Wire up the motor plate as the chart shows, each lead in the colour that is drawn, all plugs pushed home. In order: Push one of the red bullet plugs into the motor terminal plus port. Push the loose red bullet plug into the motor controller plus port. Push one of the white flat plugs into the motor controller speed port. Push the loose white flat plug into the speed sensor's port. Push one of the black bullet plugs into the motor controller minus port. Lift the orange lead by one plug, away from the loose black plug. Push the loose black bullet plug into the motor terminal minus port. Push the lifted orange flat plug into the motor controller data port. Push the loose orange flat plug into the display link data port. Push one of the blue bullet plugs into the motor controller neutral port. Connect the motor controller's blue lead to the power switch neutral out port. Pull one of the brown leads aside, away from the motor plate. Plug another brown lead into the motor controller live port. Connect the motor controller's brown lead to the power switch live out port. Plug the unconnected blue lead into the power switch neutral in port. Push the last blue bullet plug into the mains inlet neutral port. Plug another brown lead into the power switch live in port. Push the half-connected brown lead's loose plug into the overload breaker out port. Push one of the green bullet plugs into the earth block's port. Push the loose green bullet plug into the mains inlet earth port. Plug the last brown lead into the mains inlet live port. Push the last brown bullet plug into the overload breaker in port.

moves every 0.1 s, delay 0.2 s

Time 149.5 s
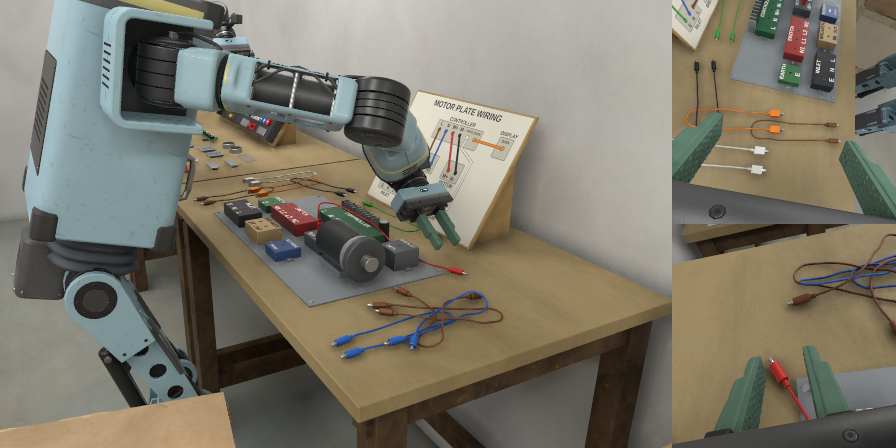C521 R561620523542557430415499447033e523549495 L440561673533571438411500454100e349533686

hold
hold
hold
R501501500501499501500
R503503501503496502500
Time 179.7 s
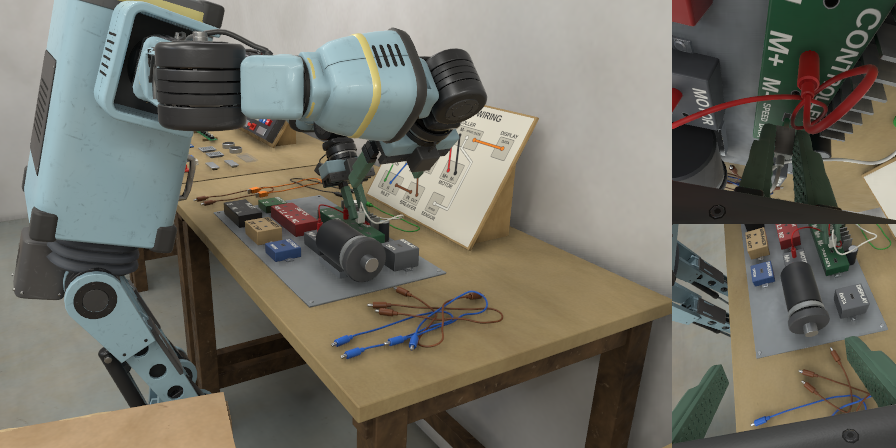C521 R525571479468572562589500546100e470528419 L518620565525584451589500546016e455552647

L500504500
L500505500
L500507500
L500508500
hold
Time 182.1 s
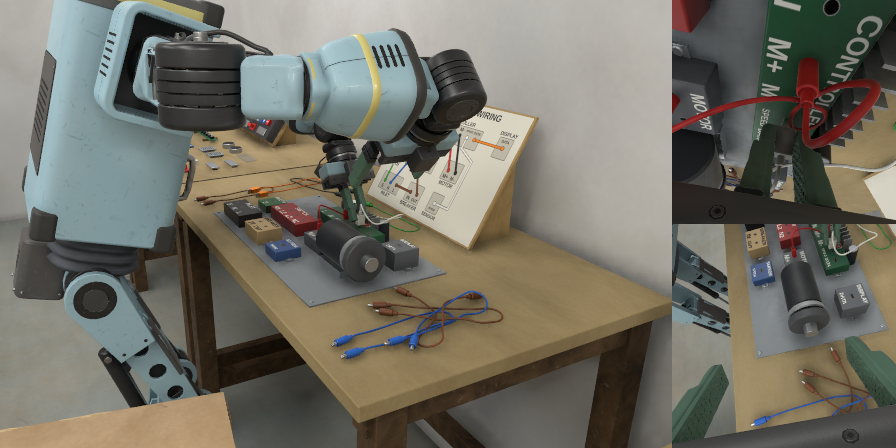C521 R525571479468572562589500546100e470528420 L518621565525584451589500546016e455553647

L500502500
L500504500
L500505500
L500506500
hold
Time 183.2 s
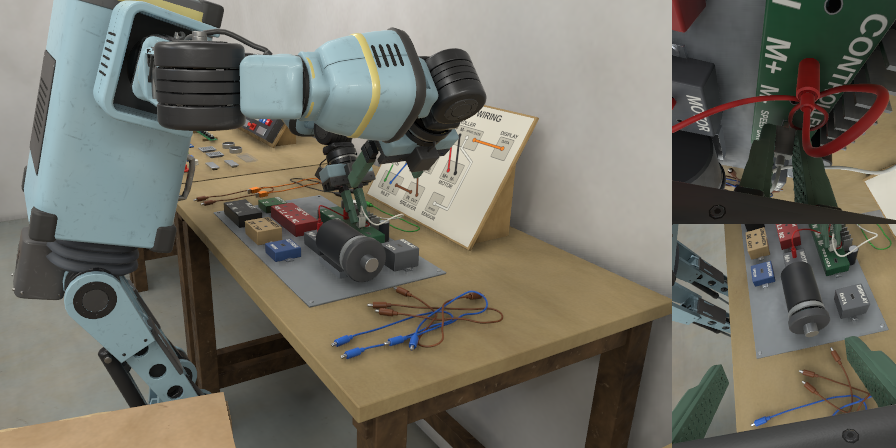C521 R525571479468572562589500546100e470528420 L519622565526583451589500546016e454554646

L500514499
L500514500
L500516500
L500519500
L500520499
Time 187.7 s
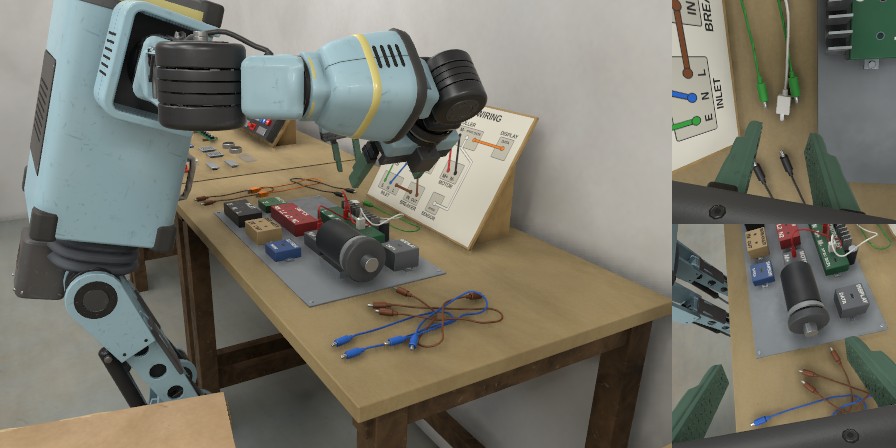C521 R525571478468572562589500546100e470528419 L515609624516598492404513475038e438568662

L501531501487486502500
L501531499494493500500
L501524498
L500512499
hold
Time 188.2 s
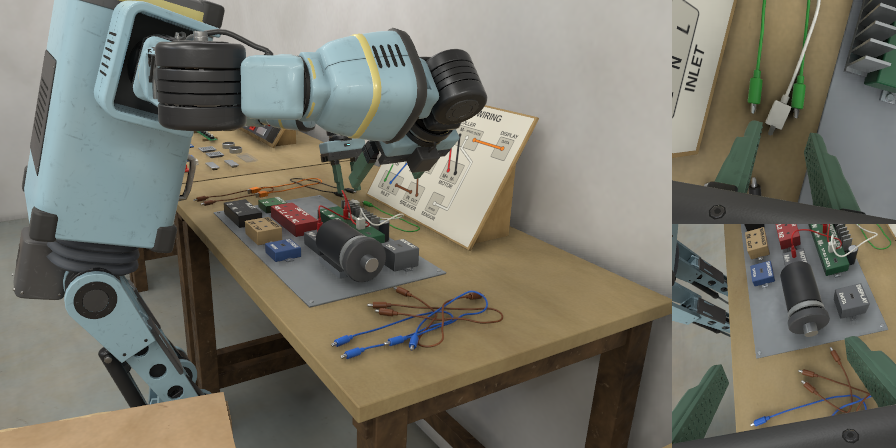C521 R525571479468572562589500546100e470528420 L515625625516594471413499450038e431577661

hold
hold
L501502500500504500500
L503503499500509500500
L504503498500511500500
L504503498499511500500
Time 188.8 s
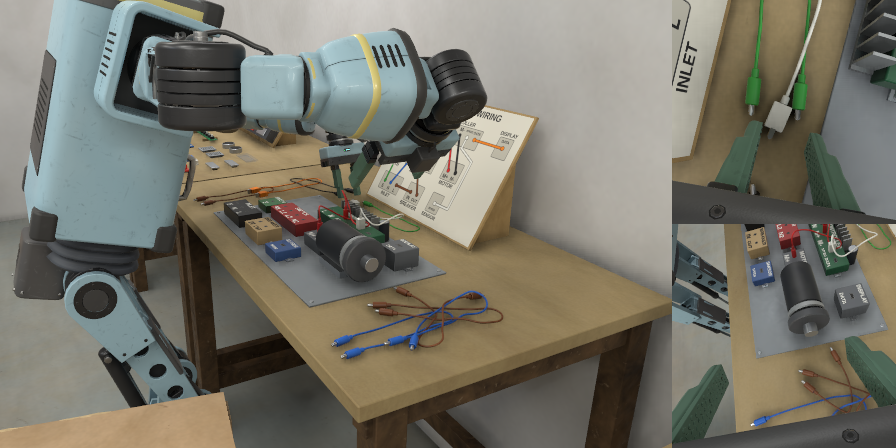C521 R525571479468572562589500546100e470528420 L515626625516594471412500452038e431579660

L503503499499511500491
L503504498500511500500
L502504498500511500500
L501505498500511500500
L501505498499511500500
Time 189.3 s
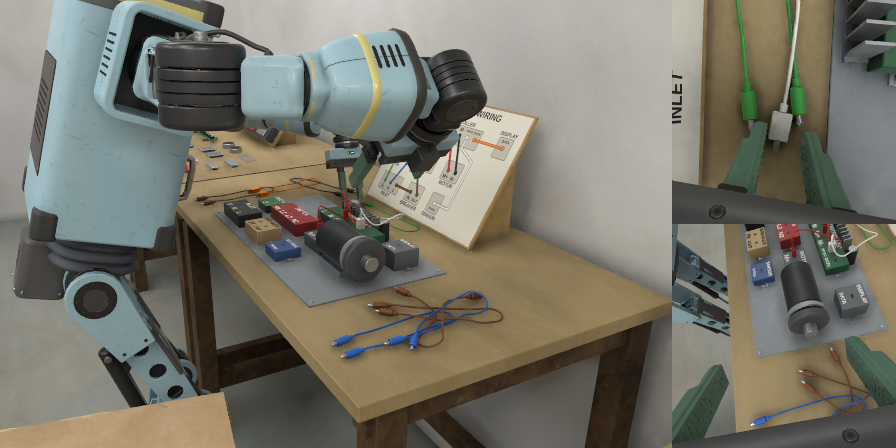C521 R525571479468572562589500546100e470528420 L517628624509594468404500472029e436577657

L500506499499507500500
L500506500500503500500
L500506500
L500500500
hold
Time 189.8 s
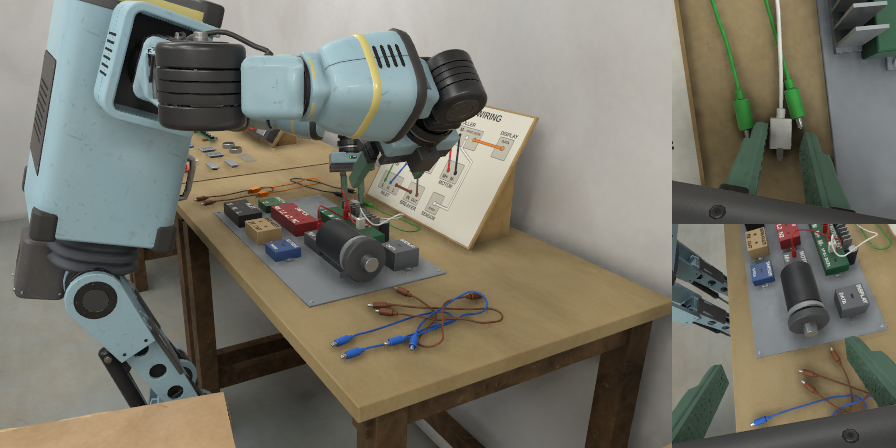C521 R525571479468572562589500546100e470528420 L517631623504594466401500487029e438576654

hold
hold
hold
hold
L500500500500500500471
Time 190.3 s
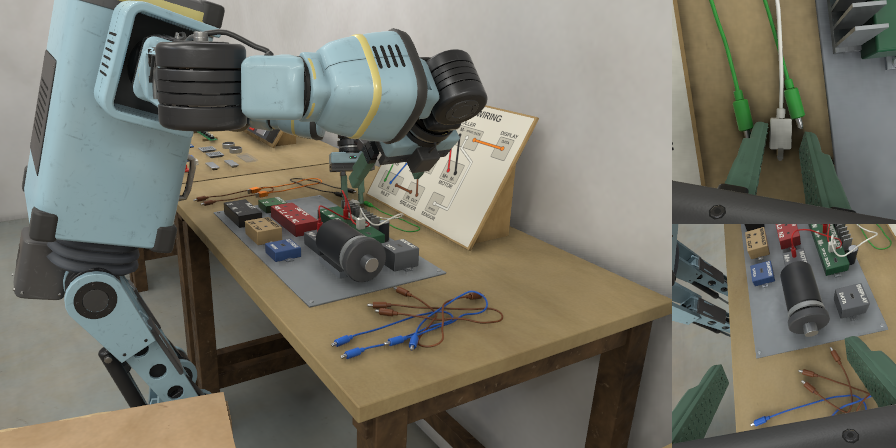C521 R525571478468572562589500546100e470528420 L517631623504594466401500487029e439576654

hold
hold
hold
hold
hold
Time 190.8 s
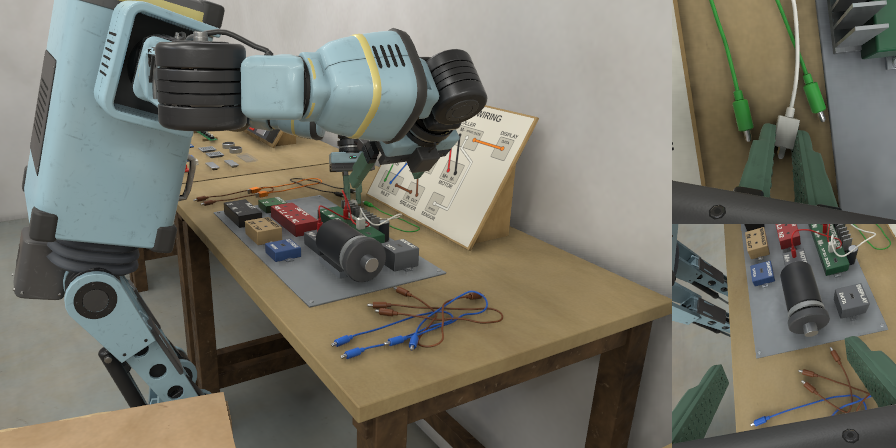C521 R525571479468572562589500546100e470528420 L517631623504594466401500487016e438576654

hold
L499484499500505500500
L496468499500511500500
L488461497500521500500
L477465494499530501500
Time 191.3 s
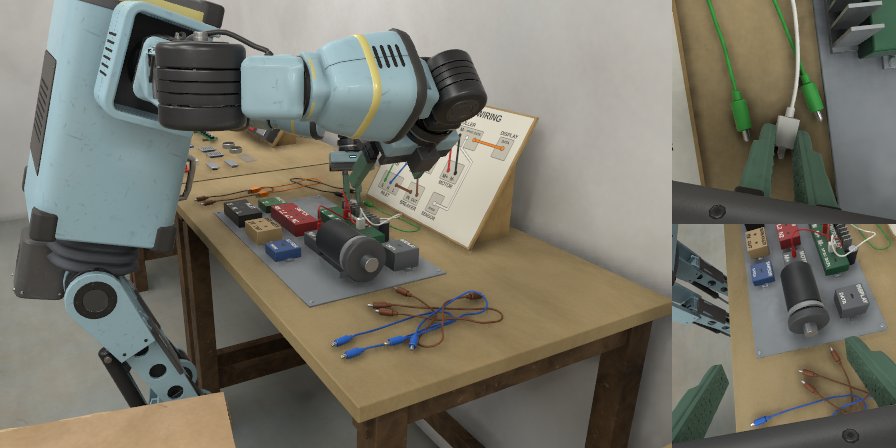C521 R525571479468572562589500546100e470528420 L517628623503594466401500490016e439576655

L469473493499535501500
L465484493500536500500
L463497494500535501500e492498510
L465509497499535501500e494495510
L481526504499536501500e503494501
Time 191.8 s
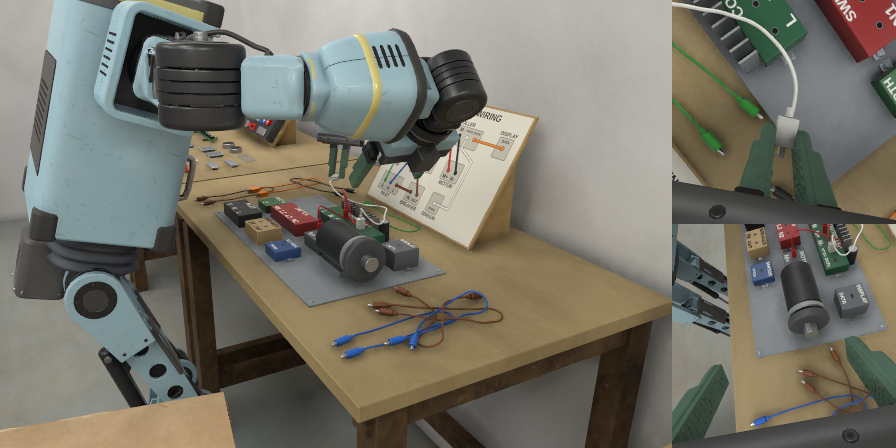C521 R525571478468572562589500546100e470528420 L504612621486594470410501543016e438570660

L501537512500534501500
L520532517500521501500
L531520520500509500500
L533512520501503499500
L529509517501501499500
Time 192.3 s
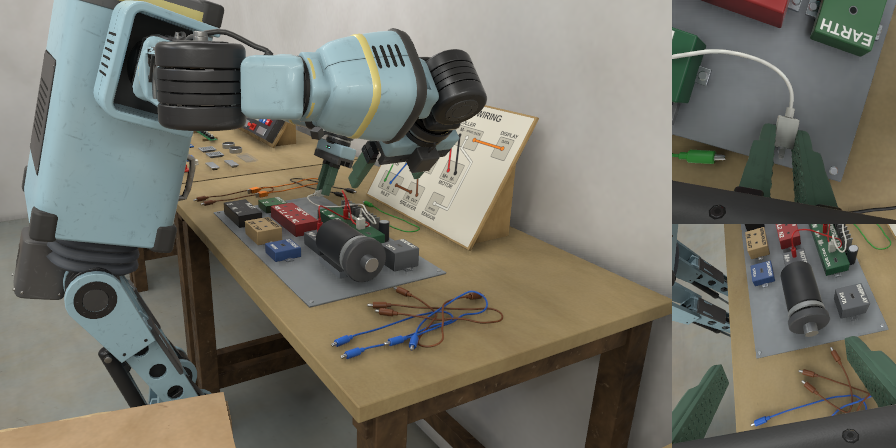C521 R525571479468572562589500546100e470528420 L501626625469593482449500586016e445567654

L523506513
L512503507
hold
hold
hold
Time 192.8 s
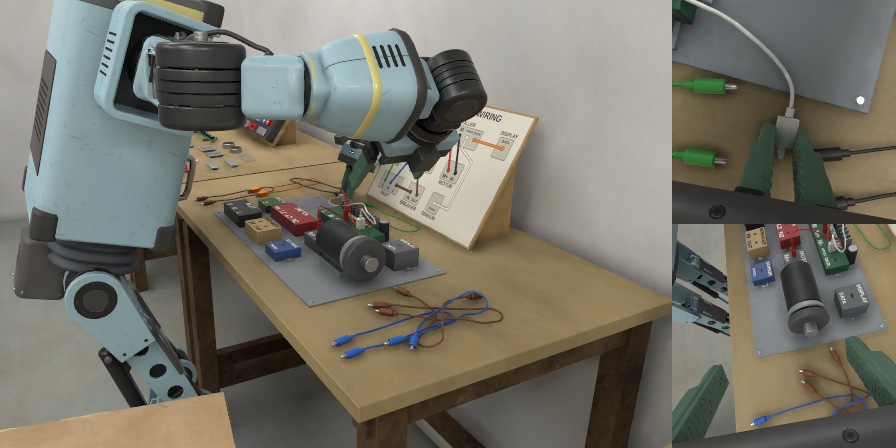C521 R525571478468572562589500546100e470528419 L513629632470594483450500587016e453563643

L500502500
L500504500
L500506500
L500506500
L500505500
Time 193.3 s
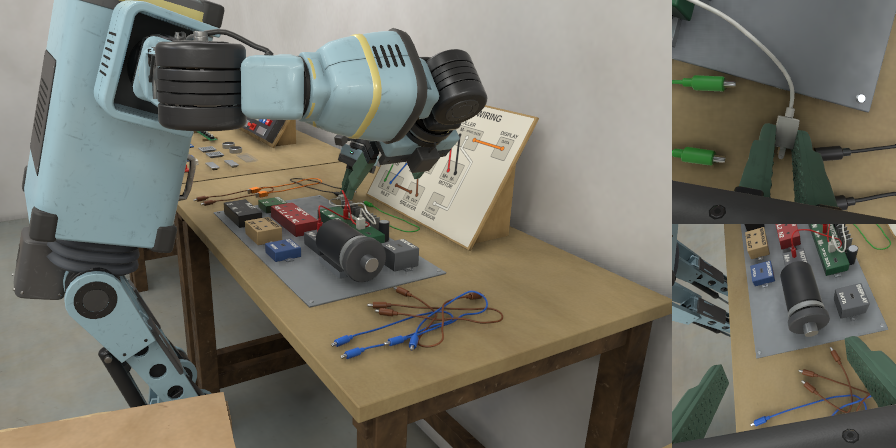C521 R525571478468572562589500546100e470528420 L513630632470594483450500587016e453563643

L500500500
hold
hold
hold
hold
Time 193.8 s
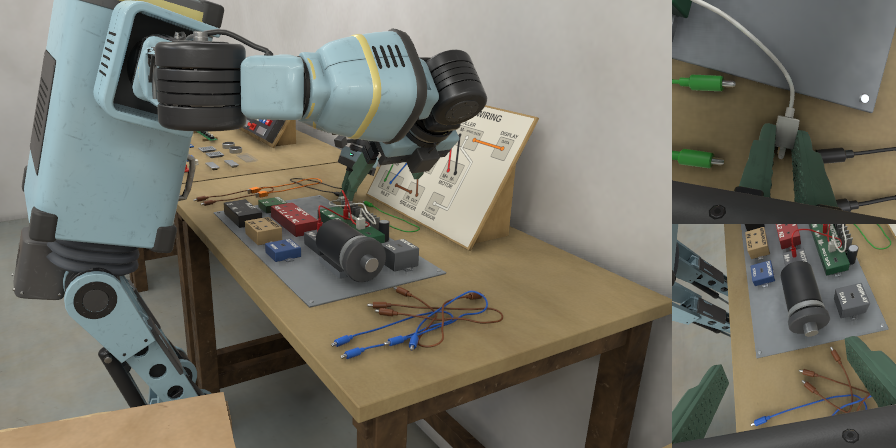C521 R525571479468572562589500546100e470528420 L513631632470594483450500587016e453564642

hold
L500500500500500500511
hold
hold
hold
L500498500500501500500
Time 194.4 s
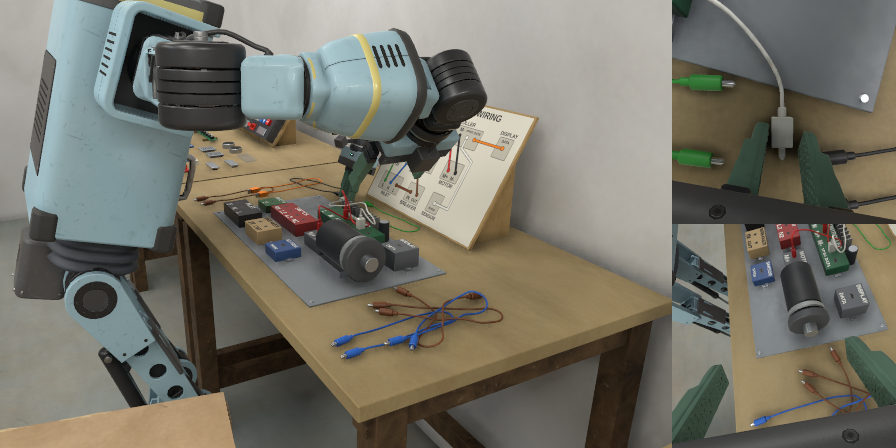C521 R525571479468572562589500546100e470528420 L513631632470594483450500587027e453564642

L503486502500502499500
L506474504501505498500
L506472503503513493500
L503476500505521489511
L500477500504526486500
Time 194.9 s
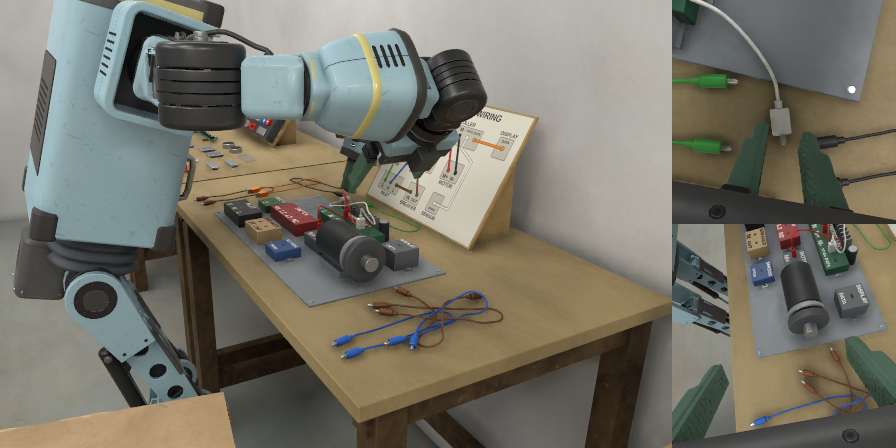C521 R525571478468572562589500546100e470528420 L514622633474596488460500591027e452561646

L500477500503529485500
L500478500501530485500e482492528
L501479499499531485500e483492526
L500480500498531487500e483493522
L499481500497532490500e485494519
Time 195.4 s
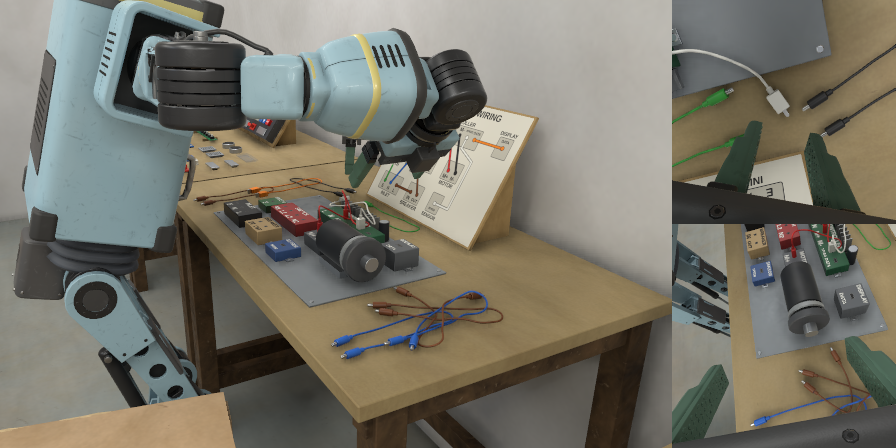C521 R525571478468572562589500546100e470528420 L514611633497600500507500600038e445558659

L499480499496533492500
L498482498496533495500
L498479498497533497500
L497481498499534500500
L496483498502534502500
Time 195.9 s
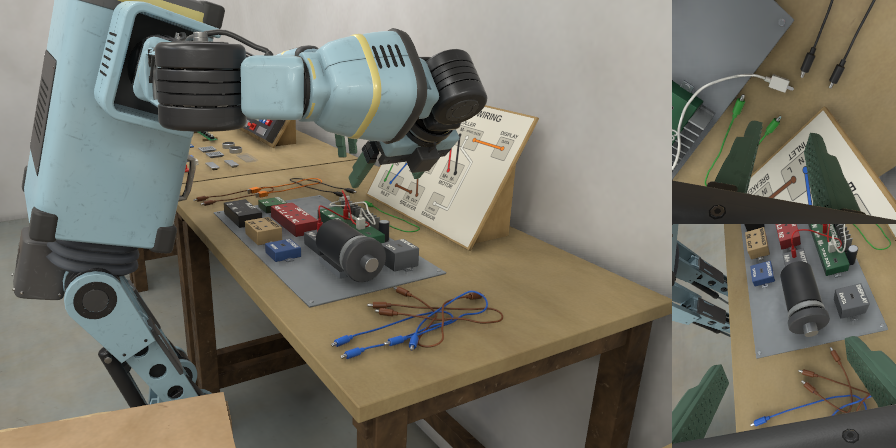C521 R525571479468572562589500546100e470528420 L513600633511599491564500577038e437555669

L494483496505534503500
L492491495508533504500
L490501494511532503500e508489494
L491509495514531502500
L494513497516530501500
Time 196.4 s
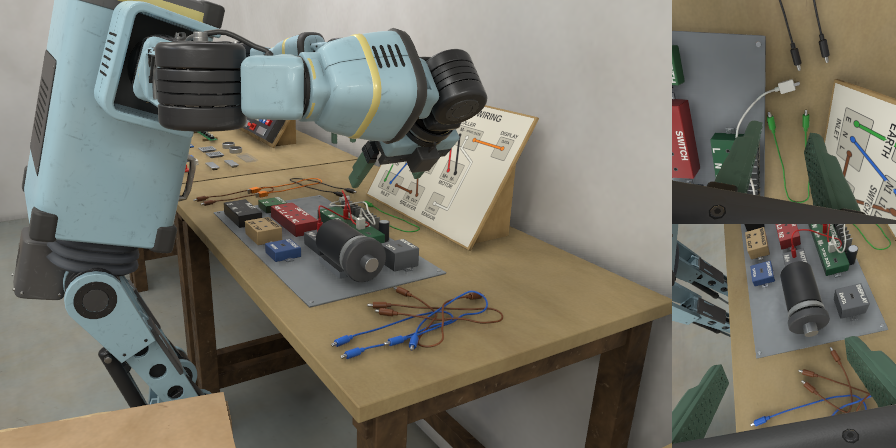C521 R525571478468572562589500546100e470528420 L510593631501600496597500523038e440549668

L496517497518529499500
L498516498519528497500
L499516499520527494500
L499516499520526492500
L499517499520526490500
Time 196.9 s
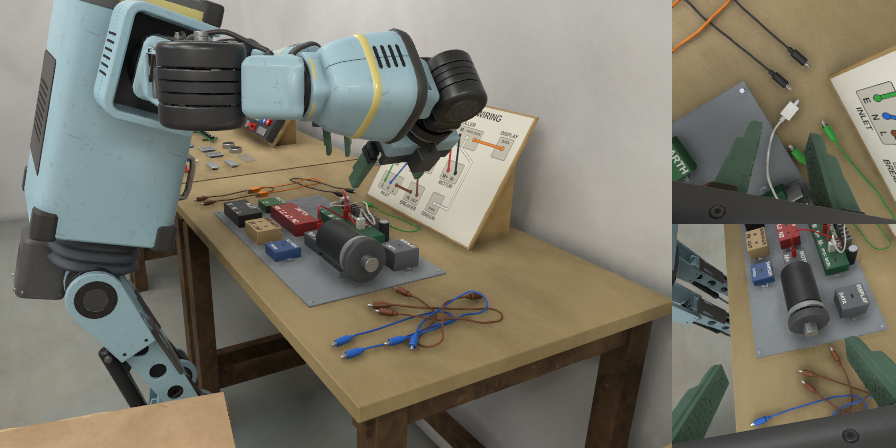C521 R525571479468572562589500546100e470528420 L507601629509596527595500468038e443547665

L499518499519525487500
L499519500518525485500
L500519501517525484500e491505508
L502522501514522484500e491508507
L503525501511519485500
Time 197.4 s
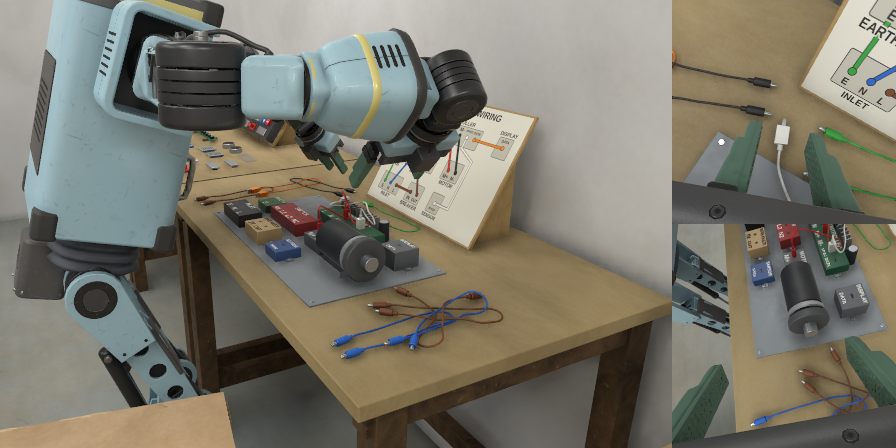C521 R525571478468572562589500546100e470528420 L507611629548575546569500427038e441549667

L503527502506513490500
L505526503502506495500
L505518503
L502508501500500500500
L501501500
